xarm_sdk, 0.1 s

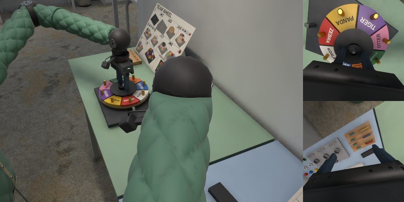R 598 -266 287, 0 0 -100, 11 99 0, 110. L 601 393 80, 0 0 -100, -36 93 0, 43. Base. Camera 474 -559 706, 21 77 -60, 97 -26 -1
right.set_servo_cartesian([598.1, -265.9, 287.0, -180.0, -0.1, 173.6])
right.set_gripper_position(850)
left.set_servo_cartesian([600.7, 393.1, 80.4, 179.9, 0.3, -158.8])
left.set_gripper_position(332)
base.move(0.0, 0.0, 0.0)

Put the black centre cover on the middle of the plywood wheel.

right.set_servo_cartesian([598.3, -265.9, 286.9, -180.0, -0.1, 173.6])
left.set_servo_cartesian([600.2, 392.1, 73.7, 180.0, 0.3, -158.8])
left.set_gripper_position(255)
